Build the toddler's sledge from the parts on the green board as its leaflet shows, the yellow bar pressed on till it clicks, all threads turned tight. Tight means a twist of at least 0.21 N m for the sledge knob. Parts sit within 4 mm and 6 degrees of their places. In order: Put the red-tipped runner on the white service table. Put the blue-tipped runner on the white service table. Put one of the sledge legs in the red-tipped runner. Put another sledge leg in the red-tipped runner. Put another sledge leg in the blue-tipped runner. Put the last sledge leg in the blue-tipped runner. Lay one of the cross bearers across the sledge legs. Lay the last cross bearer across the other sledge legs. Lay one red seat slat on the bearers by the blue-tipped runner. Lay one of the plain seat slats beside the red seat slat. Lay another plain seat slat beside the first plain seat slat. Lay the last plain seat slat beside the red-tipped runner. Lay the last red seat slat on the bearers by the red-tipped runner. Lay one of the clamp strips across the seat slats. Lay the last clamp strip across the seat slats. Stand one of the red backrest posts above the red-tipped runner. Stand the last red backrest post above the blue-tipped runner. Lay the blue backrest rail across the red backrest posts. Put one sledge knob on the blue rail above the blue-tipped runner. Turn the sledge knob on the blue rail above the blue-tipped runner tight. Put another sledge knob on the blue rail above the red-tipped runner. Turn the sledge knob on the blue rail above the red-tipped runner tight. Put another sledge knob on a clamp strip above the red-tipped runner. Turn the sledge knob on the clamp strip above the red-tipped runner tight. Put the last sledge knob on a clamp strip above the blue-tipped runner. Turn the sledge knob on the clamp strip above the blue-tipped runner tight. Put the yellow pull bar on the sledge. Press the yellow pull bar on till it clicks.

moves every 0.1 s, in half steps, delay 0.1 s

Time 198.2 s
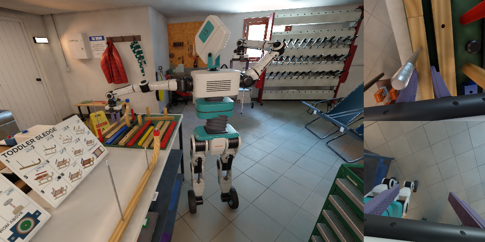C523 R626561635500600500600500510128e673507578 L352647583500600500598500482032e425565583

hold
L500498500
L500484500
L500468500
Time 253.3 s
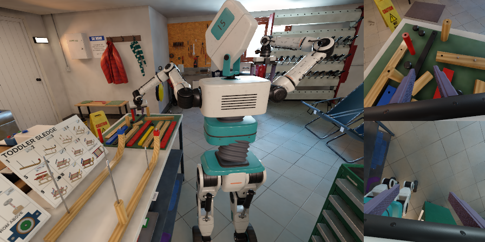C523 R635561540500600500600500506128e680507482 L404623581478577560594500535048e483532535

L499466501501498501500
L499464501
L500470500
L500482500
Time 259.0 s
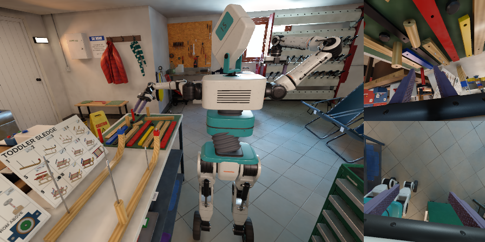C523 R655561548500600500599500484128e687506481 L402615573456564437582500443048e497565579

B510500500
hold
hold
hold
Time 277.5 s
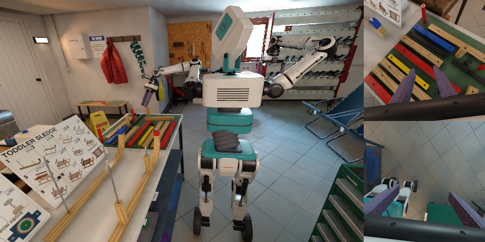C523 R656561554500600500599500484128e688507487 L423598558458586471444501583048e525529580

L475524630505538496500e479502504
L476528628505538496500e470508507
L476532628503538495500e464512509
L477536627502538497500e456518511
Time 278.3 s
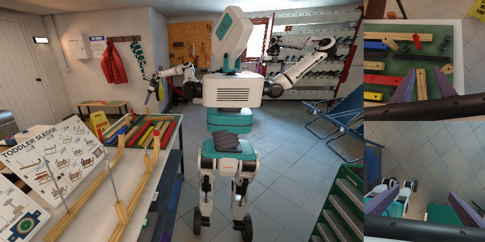C523 R656561555500600500599500484128e688506487 L414611615456590498499501600048e510537584

L487524572503524499500
L492512537
L494504510503504499500
hold
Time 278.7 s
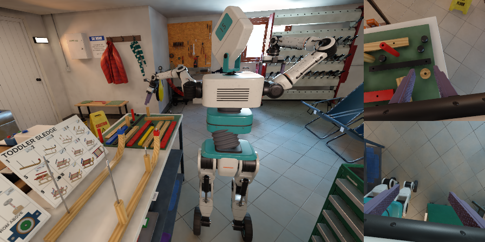C523 R656561555500600500599500484128e688507487 L411616631458591506516501599048e501543585

L498498499
hold
hold
L498526499
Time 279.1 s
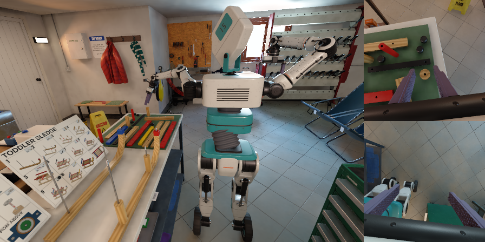C523 R656561555500600500599500484128e688507487 L411616631458591507517500599048e500542584

L498550499
L498552499
L500544500
L501536498
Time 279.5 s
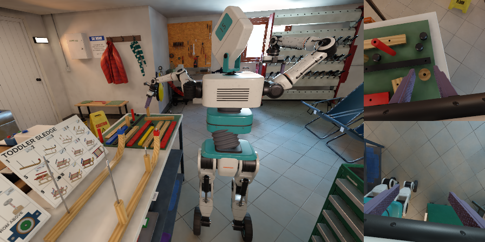C523 R656561555500600500599500484128e688507487 L411627631458591507517500599048e500548585

L500530500
L500530500e495514501
L500528500e493508500
L500516500
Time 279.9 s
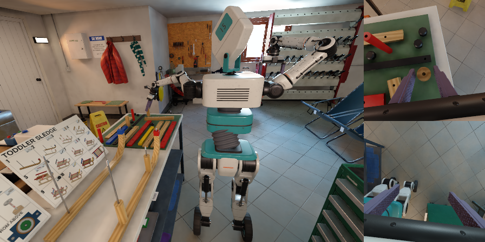C523 R656561555500600500599500484128e688507487 L411633631458591507517500599048e499551586

hold
hold
L500500500500500500460
L500500500500500500460
L500500500500500500460
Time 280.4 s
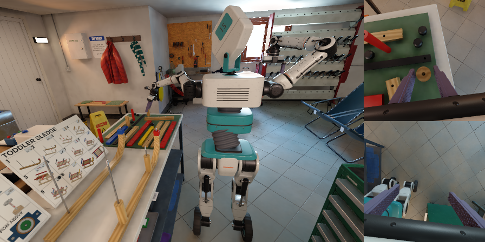C523 R656561554500600500599500484128e688506487 L411634631458591507517500599048e499552586

hold
L500500500500500500469
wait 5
L500476500
L500454500
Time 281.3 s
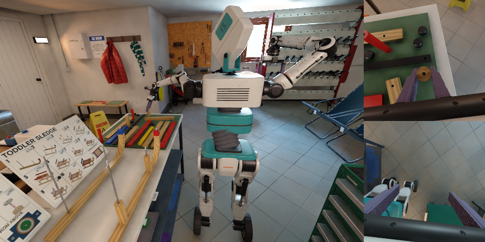C523 R656561555500600500599500484128e688506487 L411634631458591507517500599031e499552586

L500448500
L500454500
L500472500
hold
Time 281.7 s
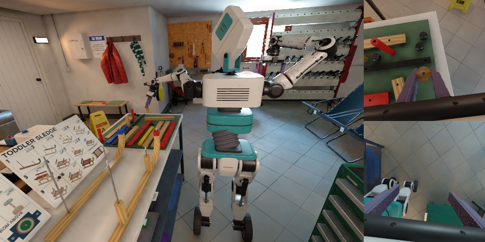C523 R656561554500600500599500484128e688506487 L411624631458591507517500599031e500547585

hold
hold
L488482477500496500500
L475460452500490500500e495466492
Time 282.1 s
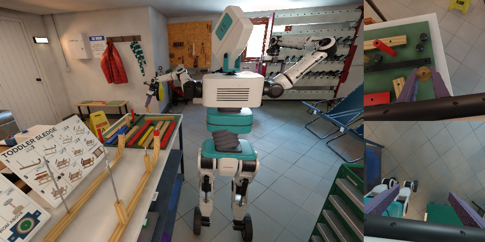C523 R656561555500600500599500484128e688506487 L410622630458591507516500599031e500546585

L465440430500486500500e489450487
L456432415498484499500e485448482
L454428409500484500500e484448481
L452426408500484500500e482454480
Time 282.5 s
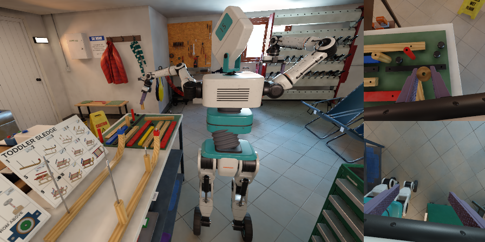C523 R656561555500600500599500484128e688507487 L402609614458591503506500600031e498536582

L452426408497482501500e476460478
L451426410497482501500
L453428411500482500500
L454428409500484500500
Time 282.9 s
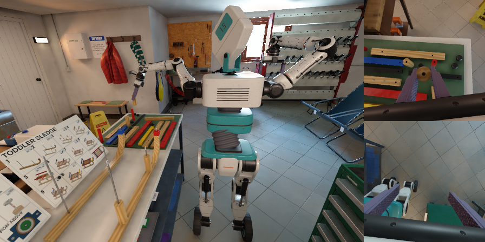C523 R656561555500600500599500484128e688506487 L391592594458591497493500600031e493526577

L453428411499484502500e464468467
L456430415499484502500e461470465
L463442429499486502500e466480470
L474460450499490502500e473486479
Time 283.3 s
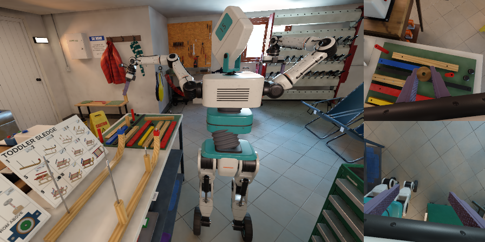C523 R656561554500600500599500484128e688507487 L381577574459591492481500598031e484519570

L487478476
L495494492500498500500
hold
hold
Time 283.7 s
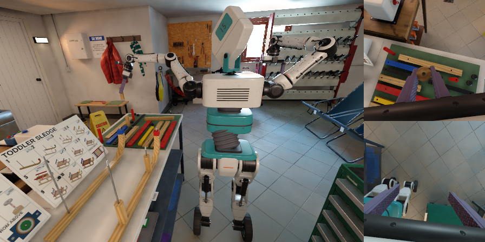C523 R656561555500600500599500484128e688507487 L379573569459591490477500597031e481517567

hold
hold
L502498501
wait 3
B499500503
B499500512
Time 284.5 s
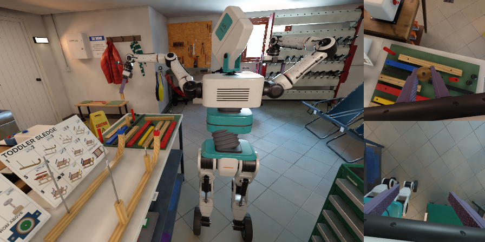C523 R656561554500600500599500484128e688507487 L379573570459591491477500597031e481517567

L500500500 B500500525
L498500499 B501500537
R499500502 B500500548
R499500502 L500500497 B500500557
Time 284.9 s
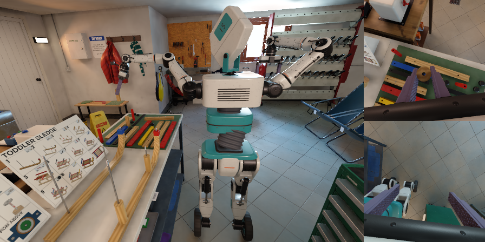C523 R651561560500600500600500491128e687507496 L373573556460591488470500595031e476517560

L498500496 B500500565
R497500500 B500500570
L499500499 B500500573
B500500573
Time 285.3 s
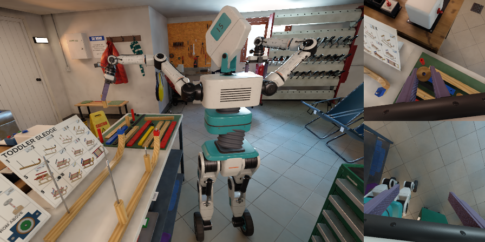C523 R635561575500600500599500511128e683506519 L364573516463591480452500588031e463517540

L502500499 B500500572
B500500568
B500500561
B500500553
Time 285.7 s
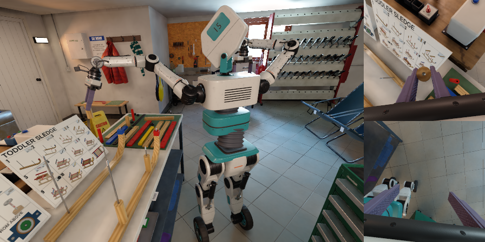C523 R614561588500600500595500533128e673506544 L363573469468591473434499575031e454517515

R503500501 L501498502 B500500543
L499498503 B500500531
B500500519
R502500499 L502500504
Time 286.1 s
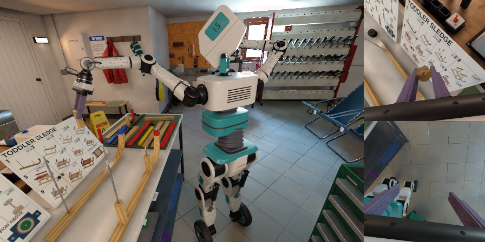C523 R600561593500600500589500545128e665506557 L367573441472591468424499565031e451517499

L502500504
hold
hold
R500500500
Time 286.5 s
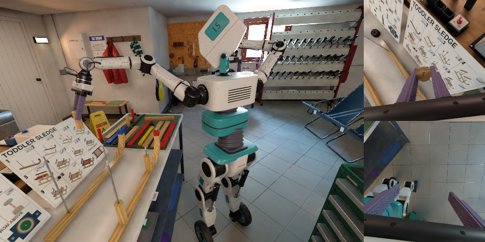C523 R599561593500600500589500546128e664506558 L368573439473591468423500564031e451517498

hold
hold
L504526498
L507550497
L507556497
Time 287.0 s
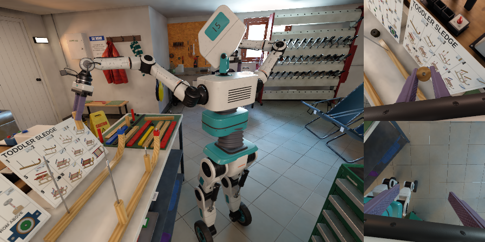C523 R599561593500600500589500546128e664507558 L368575439473591468423500564031e451518499

L506548498
L504530498e498504501
hold
hold
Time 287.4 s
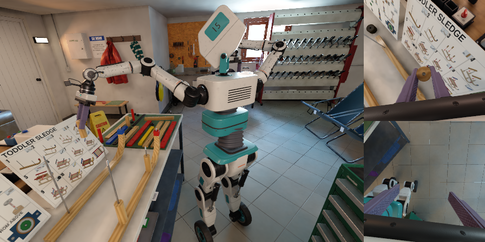C523 R599561593500600500589500546128e664507558 L369585438473591468423500564031e450520501

hold
L530504494
L561510490
L579512487
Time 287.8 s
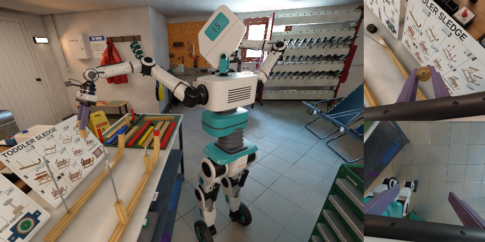C523 R599561593500600500589500546128e664507558 L372586438473591468423500564031e452519502

L583514486e540468523
L563514490e531474513
L541510494e518486508
L526510496e510492504
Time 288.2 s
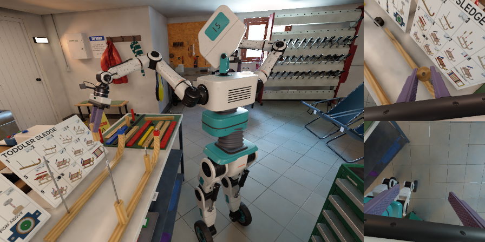C523 R599561593500600500589500546128e664507558 L388588435472590468424499564031e460512507

L521510498
L518514497
L514516497
hold
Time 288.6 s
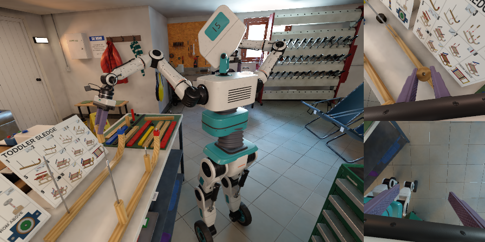C523 R599561593500600500589500546128e664507558 L393591434472591468423500564031e462511508

hold
L500500500
hold
hold
hold
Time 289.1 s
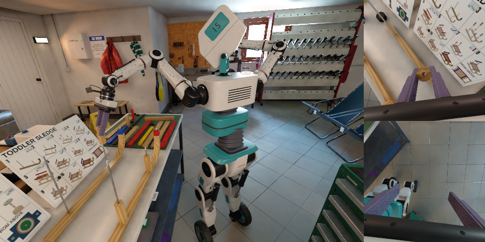C523 R599561593500600500589500546128e664507558 L394592434473591468423500564031e462511508

L499502498
L499506498
L499508498
L502510499
L500510500
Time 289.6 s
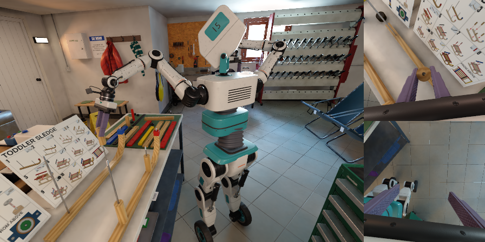C523 R599561593500600500589500546128e664507558 L394594434473591468423500564031e462511508

L500512500
L500500500500500500500
hold
hold
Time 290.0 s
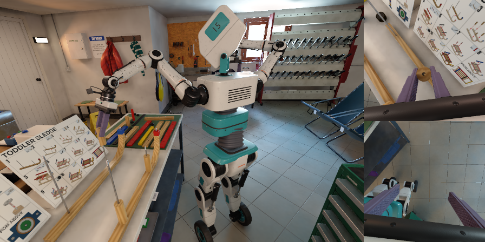C523 R599561593500600500589500546128e664507558 L394594434472590467423499564031e462512508

hold
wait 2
L501496502
L502492504
hold
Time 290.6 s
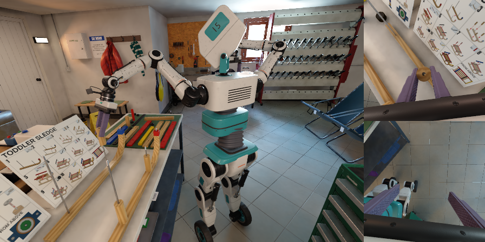C523 R599561593500600500589500546128e664507558 L394593434472590468423499564031e462511509

hold
hold
hold
L500502500
L500504500
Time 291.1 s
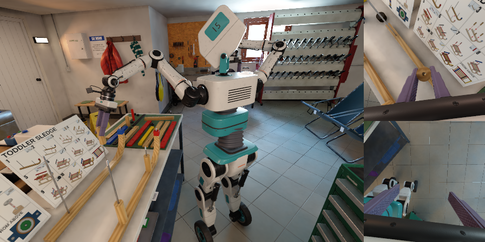C523 R599561593500600500589500546128e664507558 L394593434472590468423500564031e462511509

L500508500
L500510500
L500510500
L500500500
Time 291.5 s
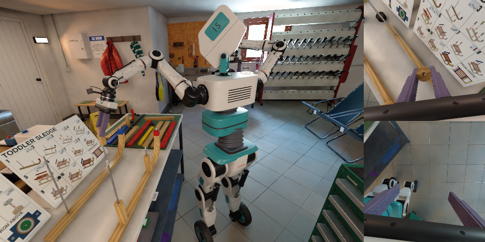C523 R599561593500600500589500546128e664507558 L394594434472590467423499564031e462512509

hold
hold
hold
hold
hold
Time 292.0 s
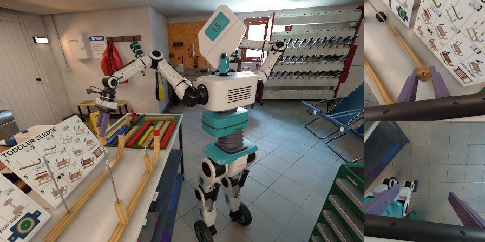C523 R599561593500600500589500546128e664507558 L394594434472590468423500564031e462512509

L498496496
L495492493
hold
hold
L500498500
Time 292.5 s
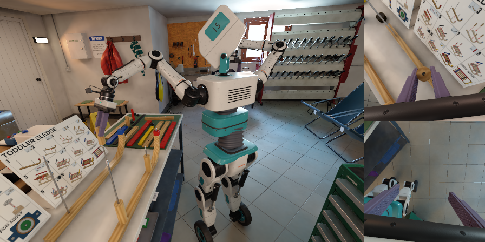C523 R599561593500600500589500546128e664507558 L393593433472590468423500564031e461512508

hold
L500500500
L500504500
L500508500
L500510500
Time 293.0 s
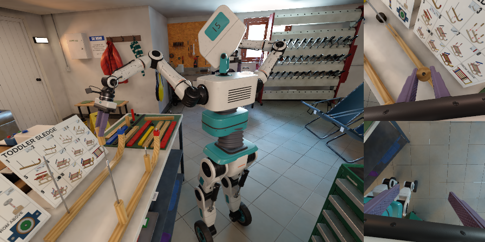C523 R599561593500600500589500546128e664507558 L393593433472590468423500564031e461512508

L500510500
L500510500
L500510500
L500510500
